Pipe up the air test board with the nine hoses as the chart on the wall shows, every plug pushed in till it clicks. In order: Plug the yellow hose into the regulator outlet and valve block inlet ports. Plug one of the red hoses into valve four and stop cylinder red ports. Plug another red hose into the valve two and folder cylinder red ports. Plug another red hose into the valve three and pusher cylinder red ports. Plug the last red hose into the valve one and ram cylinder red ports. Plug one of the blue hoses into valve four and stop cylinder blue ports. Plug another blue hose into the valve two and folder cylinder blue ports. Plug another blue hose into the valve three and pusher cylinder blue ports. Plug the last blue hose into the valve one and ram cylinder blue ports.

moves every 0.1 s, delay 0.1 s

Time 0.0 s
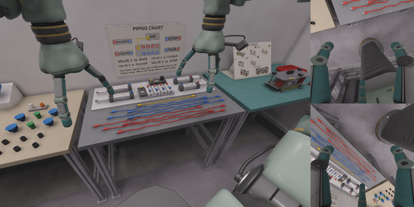C538 R537552357500600500416500445142t500418647i571541647m429541647e587493307 L445553323500600500584500555142t500582647i571459647m429459647e404508267 E467538

R500498498 L500499498
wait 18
R499497498 L499497498
R499492498e498493503 L499492498e501494501
R500484498e498485503 L499484498e501486501
R500475498e498477502 L500475498e502477502
R500467498e497472501 L500468498e503472501
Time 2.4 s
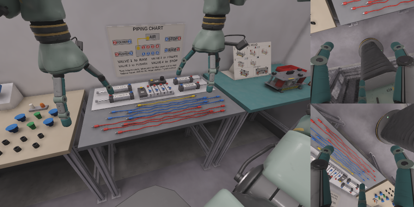C538 R537552357500600500416500445142t500418647i571541647m429541647e587492307 L445552323500600500584500555142t500582647i571459647m429459647e404507267 E467538

R500466498e496471501 L500466498e504471501
R500468499e496472502 L500468498e503472501
R500471499e497473502 L500471498e502474501
R499474499e498474503 L500474499e501475502
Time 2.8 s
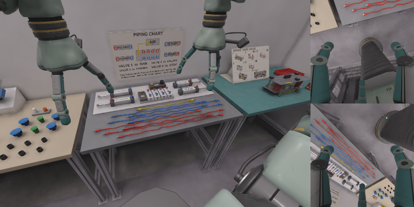C538 R537551357500600500416500445142t500418647i571541647m429541647e586492307 L445551323500600500584500555142t500582647i571459647m429459647e405507267 E467538

R499472498e498473503 L500473499e501474502
R499471498e498472503 L499471498e501473502
R500470498e498472502 L499470498e501473501
R500471498e498473503 L499471498e501474501
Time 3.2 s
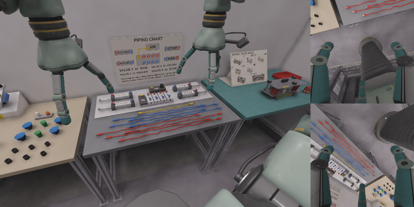C538 R537551357500600500416500445142t500418647i571541647m429541647e586491307 L445551323500600500584500555142t500582647i571459647m429459647e405506267 E467538

R500472498e498474503 L500473498e501474502
R500474498e499474504 L500475498e500475502
R500479498e500476505 L500479498e498478503
R500486498e500484505 L500486498
